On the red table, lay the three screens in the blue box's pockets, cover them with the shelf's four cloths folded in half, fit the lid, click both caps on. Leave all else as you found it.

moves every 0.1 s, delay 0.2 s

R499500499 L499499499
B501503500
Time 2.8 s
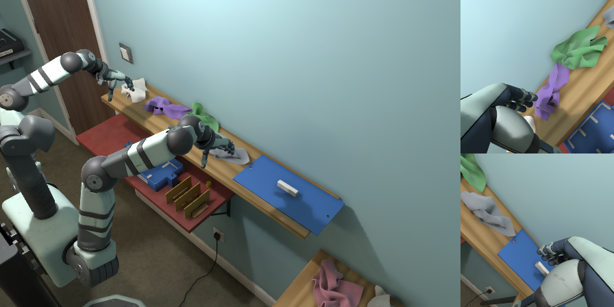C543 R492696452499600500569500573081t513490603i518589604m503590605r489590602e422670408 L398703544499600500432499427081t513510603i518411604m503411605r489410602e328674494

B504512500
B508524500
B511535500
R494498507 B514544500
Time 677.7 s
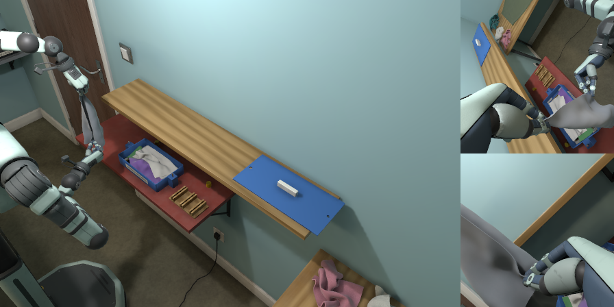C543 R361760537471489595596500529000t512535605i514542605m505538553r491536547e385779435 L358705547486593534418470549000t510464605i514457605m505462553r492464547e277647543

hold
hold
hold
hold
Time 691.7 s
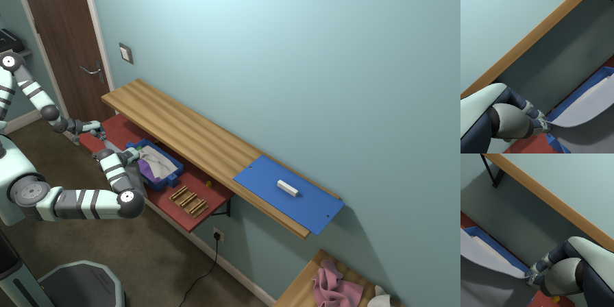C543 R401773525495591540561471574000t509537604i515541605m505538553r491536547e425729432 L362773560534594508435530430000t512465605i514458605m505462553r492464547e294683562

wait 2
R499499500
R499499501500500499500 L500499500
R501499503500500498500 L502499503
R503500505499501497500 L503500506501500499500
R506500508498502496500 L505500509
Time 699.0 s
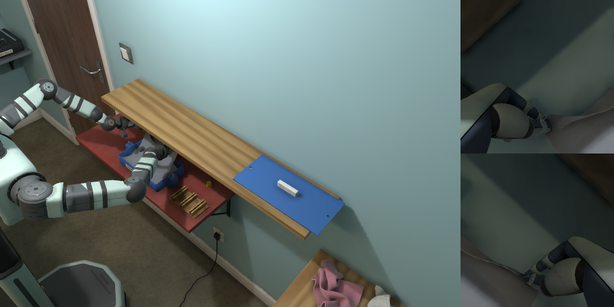C543 R438797570514587547557454568000t509537604i515541605m505538553r491536547e419746461 L398797605545587520439546435000t512465606i514458605m505462553r492464547e310718573

R502502503 L505501506501499499500
R501502502501500500500 L503501505501499499500
R500500501 L501500502
hold
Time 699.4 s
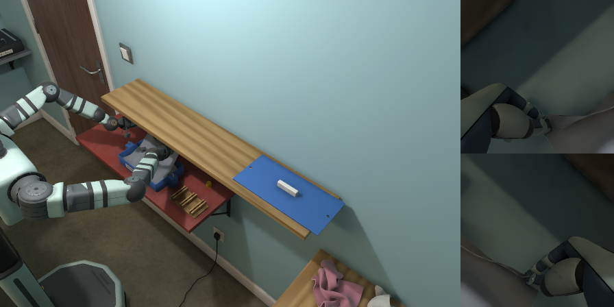C543 R439799572514586548556453568000t509537604i515541605m505538553r491536547e418747462 L401799608546586521440548435000t512465606i514458605m505462553r492464547e312721572

hold
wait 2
L500499500
R499500500 L500500501
R500500500500500499500 L501500502
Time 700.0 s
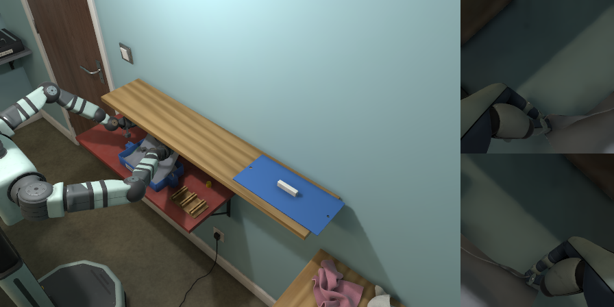C543 R439799572514586549556452568000t509537604i515541605m505538553r491536547e418747462 L401799609547586521441548435000t512465606i514458605m505462553r492464547e312721572

R500500500 L503500503501501500500
R500500501 L504500504
R500500501 L503501504500500500500
L501500503
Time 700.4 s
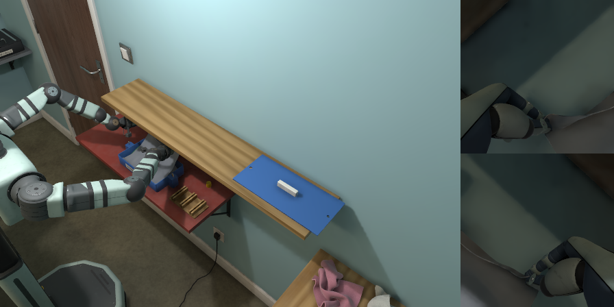C543 R440799572515586549556452568000t509537604i515541605m505538553r491536547e418747463 L402799610547586521440548436000t512465606i514458605m505462553r492464547e313722572

R499499500 L500499501
L500499500
hold
hold
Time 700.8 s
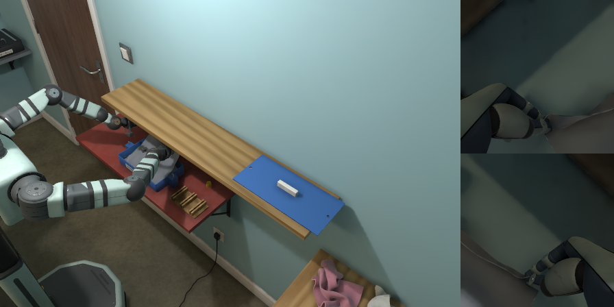C543 R440800573515586549556452568000t509537604i515541605m505538553r491536547e417747464 L403799612547586521440548436000t512465606i514458605m505462553r492464547e314724571

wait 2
R498499498 L498499498
R498499497 L497499497
R498499496501500500500 L495499495
R497499494 L494499492
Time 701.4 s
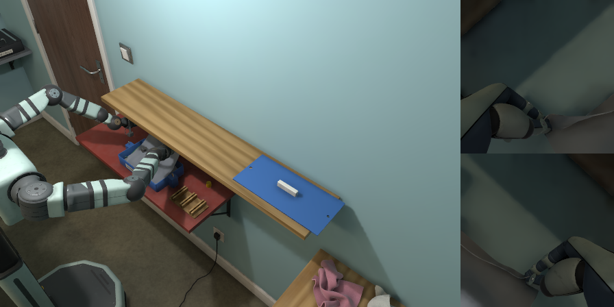C543 R440800573515586549555452568000t509537604i515541605m505538553r491536547e417747463 L404800611547586521440548436000t512465606i514458605m505462553r492464547e314724571

R495500492 L492499489
R495500491 L491500488499500500500
R494501490499500501500e502503493 L491500487
R494501490e502503493 L491501487499500501500
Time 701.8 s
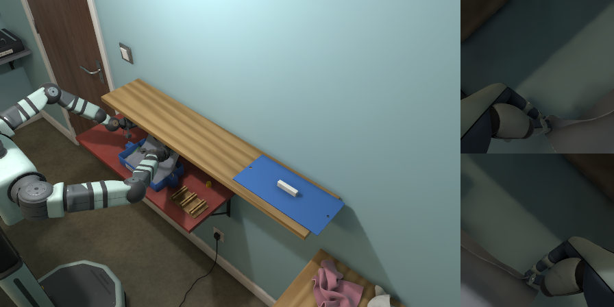C543 R439800571515586549556452568000t509537604i515541605m505538553r491536547e418747461 L401800608547586521440548436000t512465606i514458605m505462553r492464547e313722572

R493502489499500501500e502501493 L491502488499500502500
R493502489499500501500e502500493 L491501487
R493502489498500501500e501502495 L491501487498500501500
R493502489498500501500 L491503488e495501503
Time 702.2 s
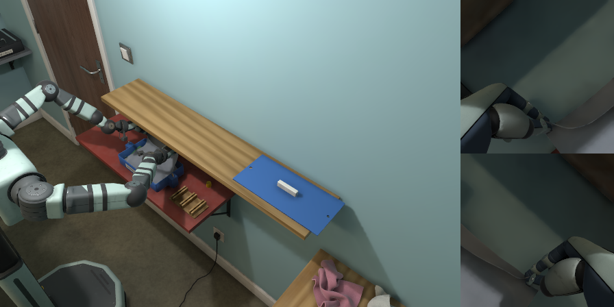C543 R436800566514587548556453568000t509537604i515541605m505538553r491536547e420748457 L398801603545587520439546435000t512465606i514458605m505462553r492464547e311720573

R492503489499500502500 L491503488499500501500
R492504489499500502500 L490504487498500502500
R493503488498500501500 L491503488
R492504488498500501500 L491504488499500501500
